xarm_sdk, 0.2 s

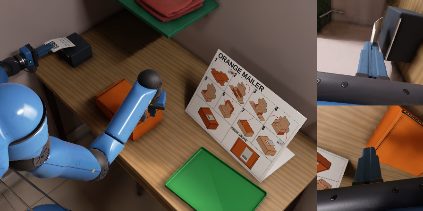R 579 -69 164, 16 13 -98, -64 77 0, 0. L 508 510 126, 100 1 -7, -7 0 -100, 0. Base. Camera -46 -781 1381, 42 46 -78, 74 -68 0
right.set_servo_cartesian([579.5, -68.6, 163.9, -179.8, 11.9, -140.0])
right.set_gripper_position(0)
left.set_servo_cartesian([508.0, 510.0, 126.4, -93.9, 0.0, -89.4])
left.set_gripper_position(2)
base.move(0.0, 0.0, 0.0)

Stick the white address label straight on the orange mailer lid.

right.set_servo_cartesian([578.9, -69.0, 164.3, -179.8, 12.0, -140.0])
left.set_servo_cartesian([507.6, 509.6, 127.0, -93.8, 0.1, -89.4])
left.set_gripper_position(0)
base.move(-0.1, -0.1, 0.0)
